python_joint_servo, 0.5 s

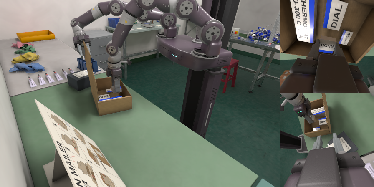R joints 21 79 -12 53 -136 -88 57, 581 -225 199, -4 77 -64, 100 0 -7, 36. L joints -26 53 14 84 0 30 26, 462 -9 68, -1 1 -100, 0 -100 -1, 46. Torso joints 744. Base. Camera 678 839 545, -34 -79 -51, -92 38 2
right.servo_j([0.372, 1.377, -0.210, 0.923, -2.368, -1.528, 0.997])
right.gripper.move(0.036)
left.servo_j([-0.457, 0.923, 0.252, 1.459, 0.000, 0.517, 0.461])
left.gripper.move(0.046)
torso.move(0.744)
base.move(0.000, 0.000, 0.000)

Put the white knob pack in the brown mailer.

right.servo_j([0.371, 1.384, -0.212, 0.912, -2.368, -1.533, 1.002])
left.servo_j([-0.456, 1.050, 0.272, 1.374, 0.000, 0.450, 0.460])
left.gripper.move(0.045)
